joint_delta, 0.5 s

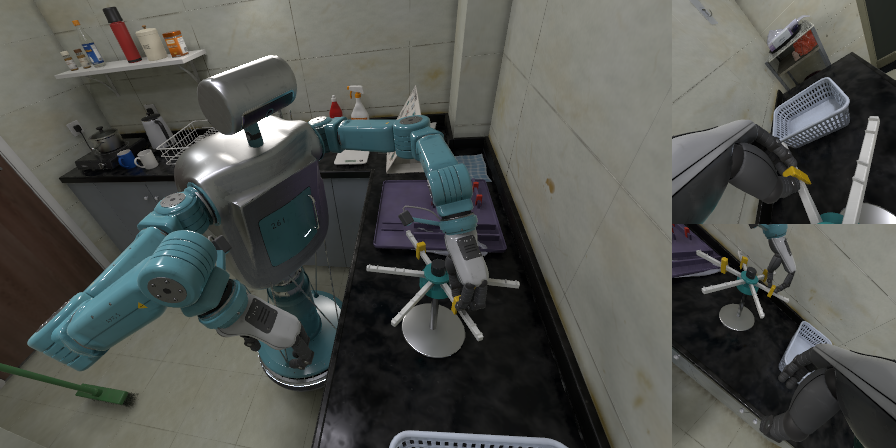R joints 101 62 -60 102 93 -97 13, 489 -309 312, -24 -9 -97, 84 47 -26, 52, tips 15 14 124, 21 80 125, 4 80 125. L joints 108 12 -89 64 83 -59 22, 662 -2 243, 0 -3 -100, -83 56 -2, 11, tips 14 -33 125, 25 -58 126, 7 -59 126. Torso joints 225. Base. Camera 782 -398 766, -58 53 -62, 75 65 -14

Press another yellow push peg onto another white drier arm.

R500500500500500500500501t500500500i500500500m500500500 L510497509492508485493514t500507500i500492500m500493500 B500500500
